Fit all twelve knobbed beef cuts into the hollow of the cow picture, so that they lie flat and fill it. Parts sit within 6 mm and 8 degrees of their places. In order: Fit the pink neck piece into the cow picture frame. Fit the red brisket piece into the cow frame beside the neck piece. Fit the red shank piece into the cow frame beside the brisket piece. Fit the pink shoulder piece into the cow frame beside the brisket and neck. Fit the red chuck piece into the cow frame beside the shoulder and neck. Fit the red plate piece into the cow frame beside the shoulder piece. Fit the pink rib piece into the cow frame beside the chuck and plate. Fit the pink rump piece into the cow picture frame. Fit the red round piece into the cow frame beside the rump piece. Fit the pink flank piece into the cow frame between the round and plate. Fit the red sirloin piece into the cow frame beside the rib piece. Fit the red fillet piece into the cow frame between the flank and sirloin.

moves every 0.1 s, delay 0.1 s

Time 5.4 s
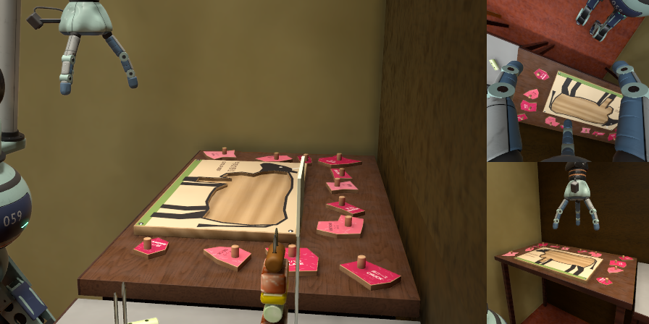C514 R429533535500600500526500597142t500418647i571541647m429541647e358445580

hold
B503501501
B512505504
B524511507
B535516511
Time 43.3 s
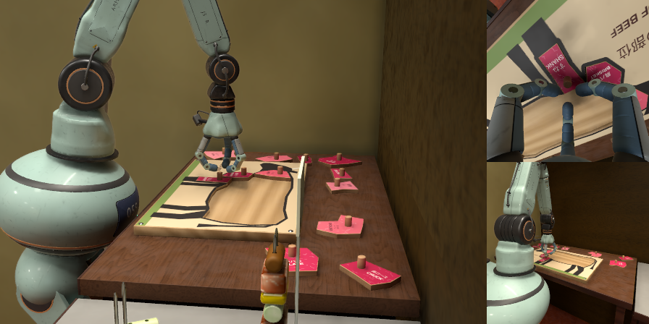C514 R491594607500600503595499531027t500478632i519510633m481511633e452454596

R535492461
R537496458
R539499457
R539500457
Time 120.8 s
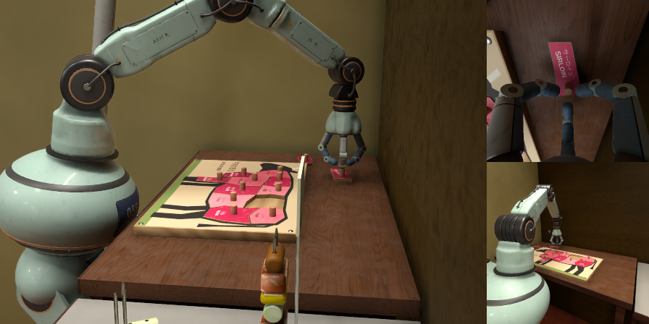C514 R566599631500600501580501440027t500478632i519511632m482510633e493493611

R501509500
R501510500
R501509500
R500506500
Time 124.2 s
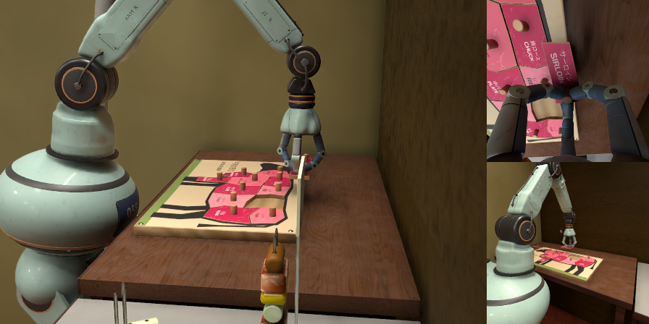C514 R533590581499600496571498429008t500487632i510506632m490506632e472466589

R468503454498504501500
R474506463498504501500
R481509473
R490510484499501500500t500512492i484490486m517489485
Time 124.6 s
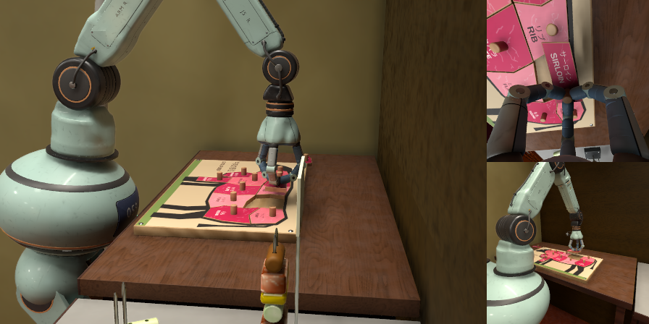C514 R520592563498600494566497425008t500487632i510506632m490506632e466463582

R496509493t500510493i486491488m515490487
R499506498t500509494i487492489m513491489
R500504500
hold
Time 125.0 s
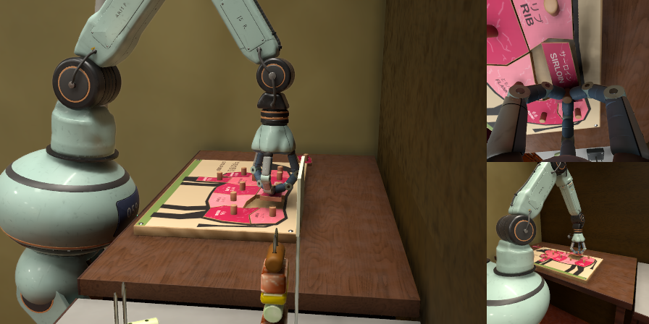C514 R518596560498600494566497425008t500487632i510506632m490506632e467464580

R500501500
hold
hold
hold
R501501500499503500500
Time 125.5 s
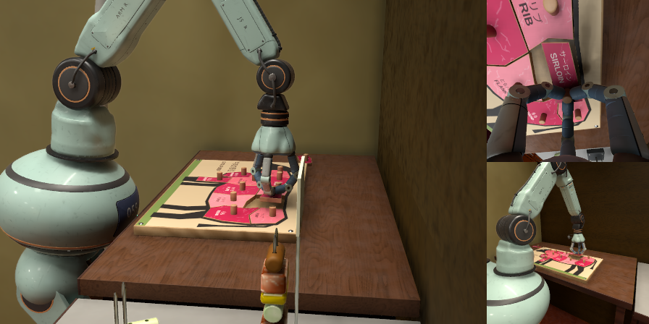C514 R518596560498600494566497425008t500487632i510506632m490506632e467464580

R501503499499504499500
R500505499499503499500
R500505499
R500504501
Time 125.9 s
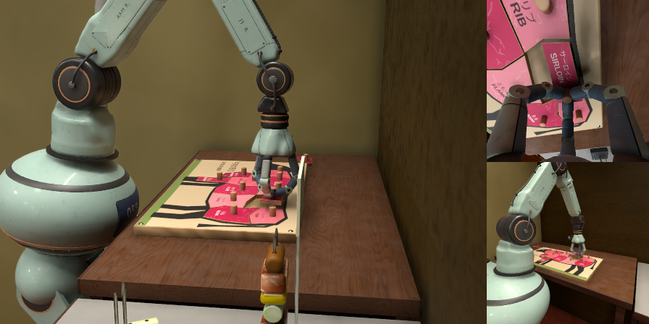C514 R518598559499600492562495422008t500487632i510506632m490506632e468465580

R501503502501500500500
R500504501503500499500
R500506499504500499500
R501507497504500499500
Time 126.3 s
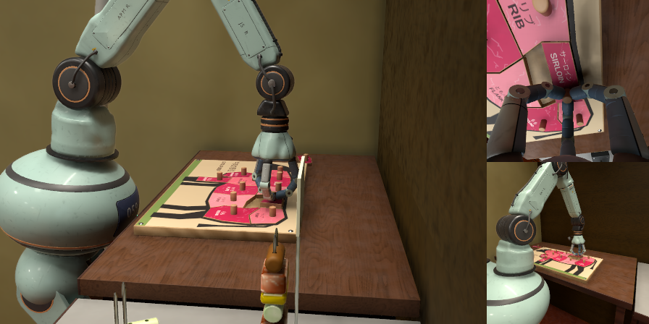C514 R518599560499600495562497422008t500487632i510506632m490506632e469466579

R503506497503500498500
R502503498502500499500
hold
Ri487493489m513490488
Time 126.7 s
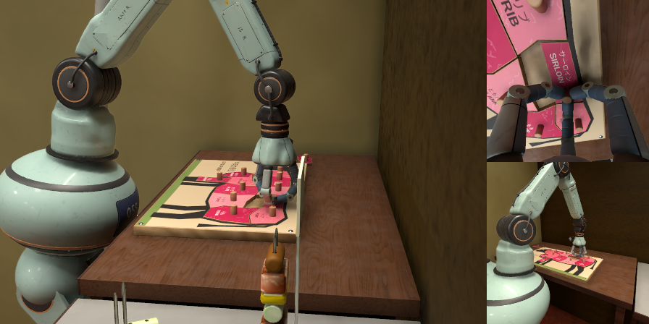C514 R519601559501600499562499422008t500487632i510506632m490506632e470467577

hold
Rt500507496i490494492m510492492
Rt500502499i496498498m504497498
Rt500499500i501500500m499501500
Rt500497500i503502500m497502500
R500501500t500495500i504503500m496503500
Rt500492501i508505500m492505500
Rt500494500i506504500
Rt500498500i504502500m496502500
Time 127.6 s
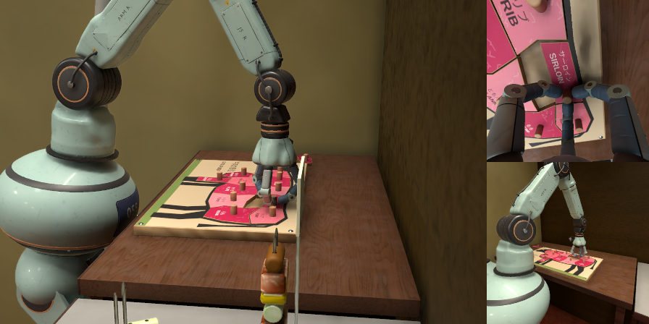C514 R519602559501600499562499422019t500481632i515509632m486508633e471467577

hold
hold
R500499500
R500496500
R500493501
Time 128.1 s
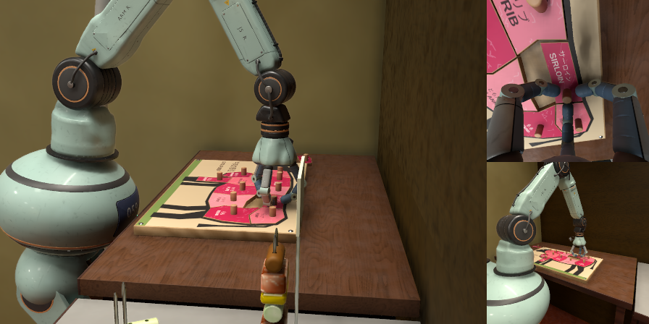C514 R519601559500600499562499422026t500479632i519511632m482511633e470467577

R500488502
R501484505
R504483515500501500500
R507484527500502500500
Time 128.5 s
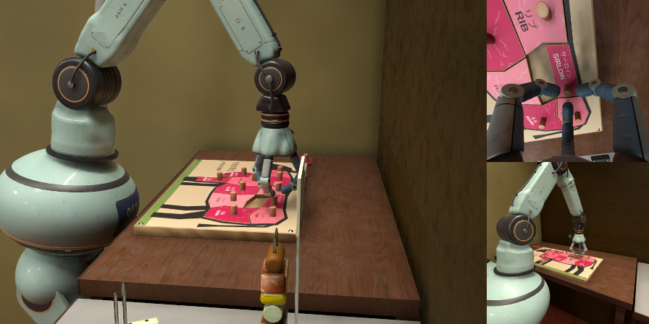C514 R519595561501600499562499422026t500479632i519511632m482511633e467464578

R510487541501504500500
R513491551501505500500
R514495556500505500500
R515499559500505500500
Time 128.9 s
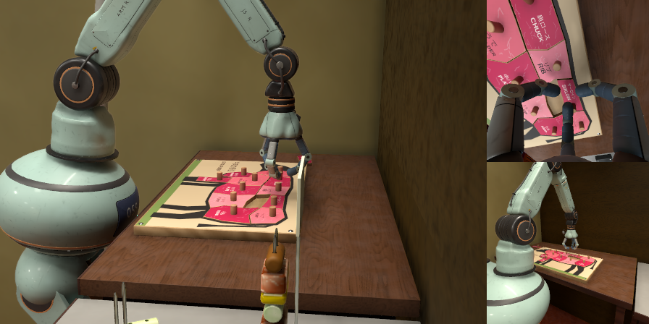C514 R524590580501600499557499418026t500479632i519511632m482511633e466462586

R515500560501505500500
R515500559501505500500
R515500558501505500500
R515500558502505500500
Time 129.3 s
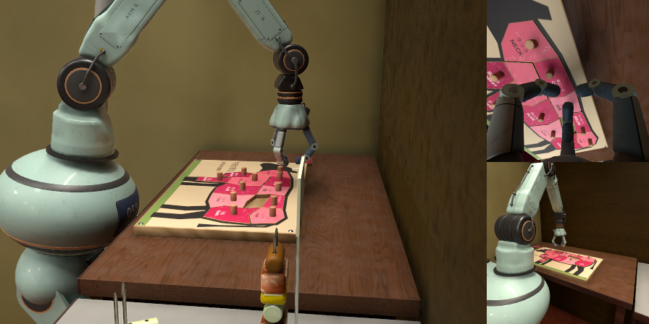C514 R530590606500600499551499414026t500479632i519511632m482511633e469464596

R515501559502506500500
R515500559501506500500
R515500558501505500500
R515500558501505499500
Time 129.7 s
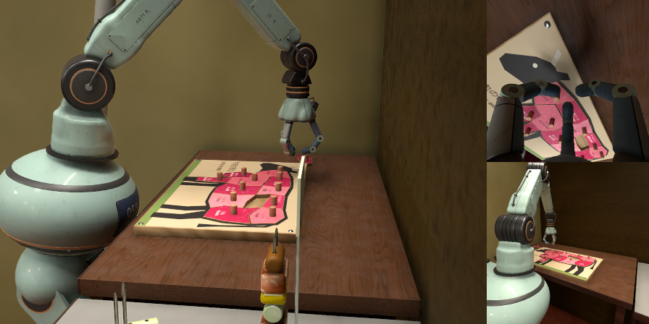C514 R537590632500600500543500410026t500479632i519511632m482511633e474469608

R515503559501505499500
R514506558501505500500
R514509555501505500500
R513512550501504500500
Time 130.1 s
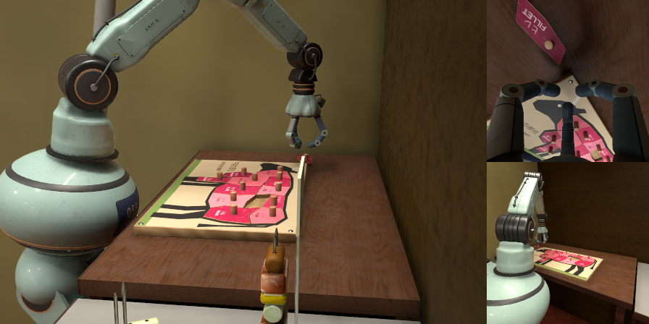C514 R543592658500600500536500407026t500479632i519511632m482511633e479478620

R510514537501503499500
R507514524501502499500
R503510512
R501507504
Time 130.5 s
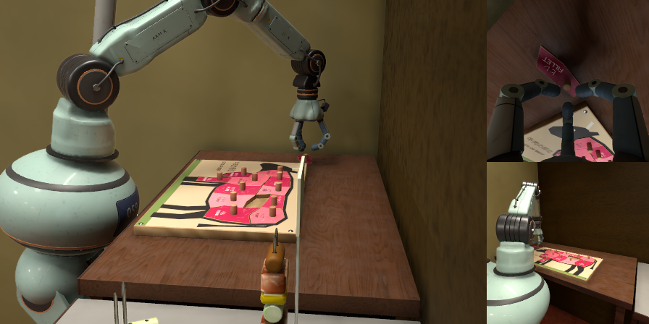C514 R547598673500600501532501405026t500479632i519511632m482511633e483489630

hold
hold
hold
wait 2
R501503499
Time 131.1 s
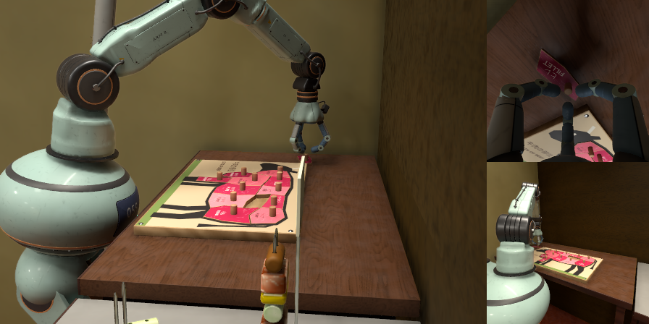C514 R547599673500600501532501405026t500479632i519511632m482511633e484491631

R501506498
R500509499
R500511499
R500509500
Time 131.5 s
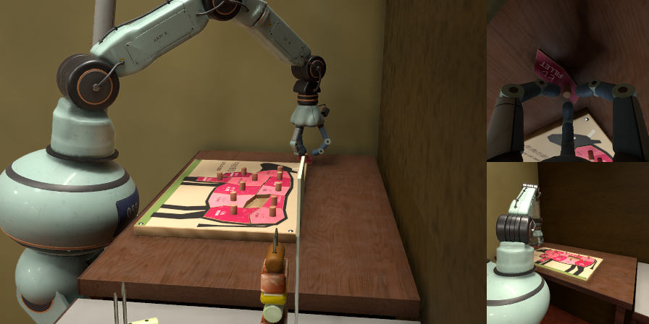C514 R547602673500600501532501405026t500479632i519511632m482511633e485492631

R500506500
hold
hold
hold
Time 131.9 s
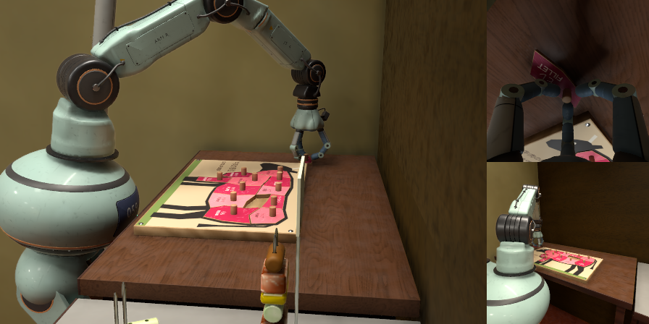C514 R547604672500600501532501405026t500479632i519511632m482511633e485493631

Rt500505500i496498500m504498500
hold
Rt500505500i496498500m504498500
Rt500504500i496498500m504497500
Rt500503500i496498500m504497500
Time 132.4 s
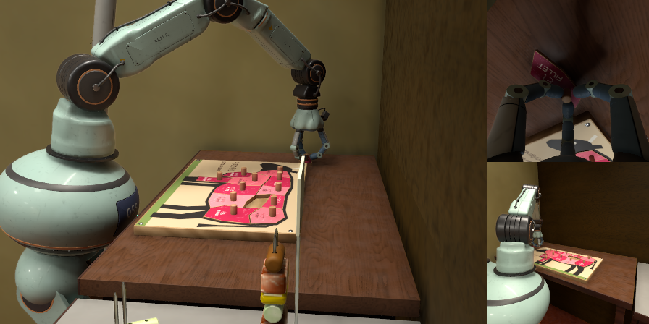C514 R547604672500600501532501405017t500484632i515509632m485509633e485493631

Rt500504500i496498500m504497500
Rt500504500i496497500m505498500
Rt500500499i499500500m501500499
Rt500505496i493496494m508495493
Rt500510491i486492487m515491486
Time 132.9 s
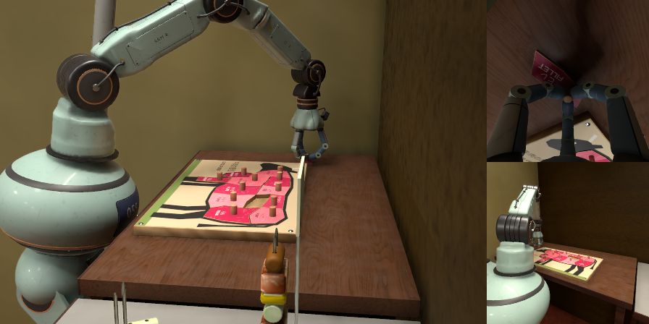C514 R547604672500600501532501405011t500487633i512507633m489507634e485493631

Rt500514490i481489483m519489483
Ri482490485
R500498500
R500494500
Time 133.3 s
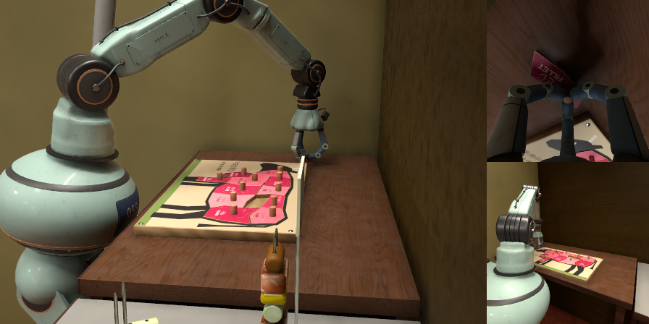C514 R547604672500600501532501405009t500488631i511506631m489506632e485493631

R500488499
R499482497500498500500
R496478490500492500500
R493477481499485500500
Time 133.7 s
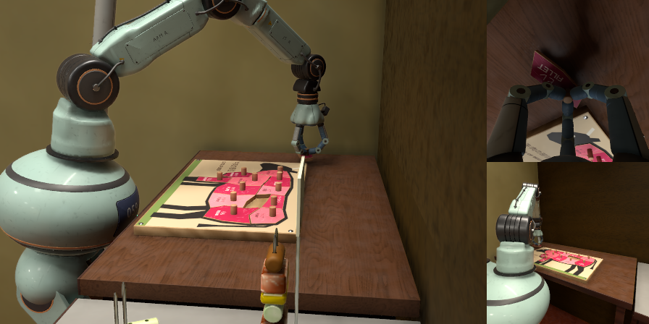C514 R547599672500600501533501406008t500488631i511506632m489506632e484490630

R490480472499478499500
R487486465499472499500
R486492461499470499500
R486496460499468499500
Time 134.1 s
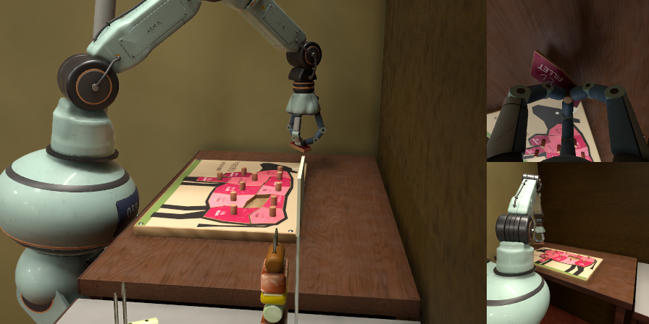C514 R543591661502600501561499421008t500488631i511506632m489506632e479479623

R486499460498468499500
R485500460498468499500
R485500461498468499500
R486500461498468499500
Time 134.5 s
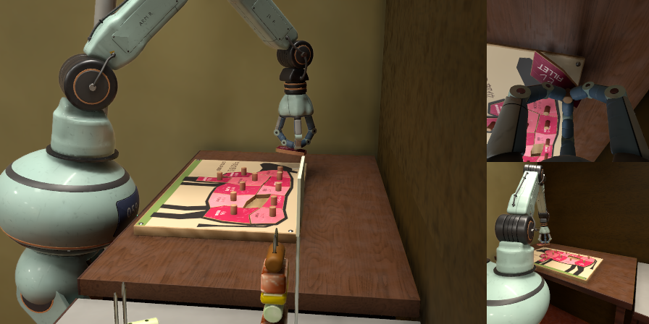C514 R537590643504600500591496458008t500488631i511506632m489506632e474470614

R486501461497468500500
R486501460497468500500
R486500460497468499500
R486499461497468499500
